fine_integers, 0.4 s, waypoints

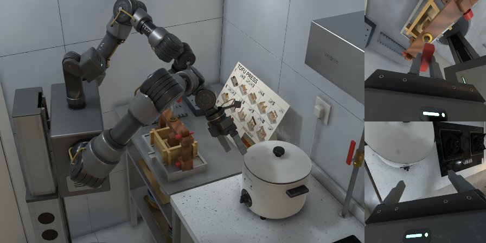R 567 -241 293, 42 -41 -81, 18 -84 51, 110. L 420 127 301, -17 20 -97, -74 -68 0, 21. Base. Camera 112 -1501 1316, 17 81 -56, 98 -21 0
56657,-24139,29254,25682,3939,4999,11000,42035,12673,30128,-27547,12123,3640,2147,0,0,0

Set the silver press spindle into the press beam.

56650,-24117,29261,25681,3939,5003,11000,42031,12684,29114,-27546,12125,3640,1026,6,0,-3
